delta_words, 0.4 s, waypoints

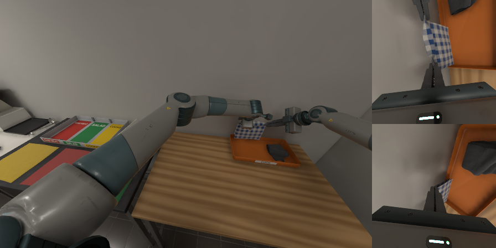R 515 458 621, -23 69 68, -14 67 -73, 2. L 364 463 648, 26 74 63, -13 67 -73, 3. Base. Camera 1470, 0 59 81, 100 0 0

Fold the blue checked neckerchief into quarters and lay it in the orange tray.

R right 1 down 22 away 4 tipaway 1 close 2 L down 23 away 4 tipaway 1 ccw 1 close 2 B500500500
